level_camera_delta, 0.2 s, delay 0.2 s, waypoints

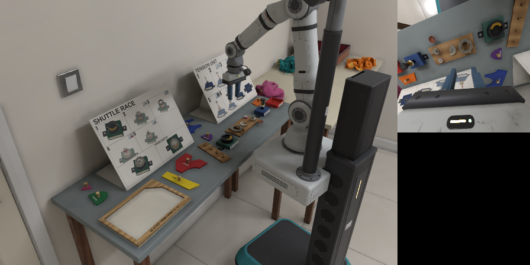R 144 671 1448, -1 100 -1, -77 -1 -64, 36. Base. Camera 844, -2 51 86, 100 3 0

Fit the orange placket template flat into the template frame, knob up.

R560530600501500499500
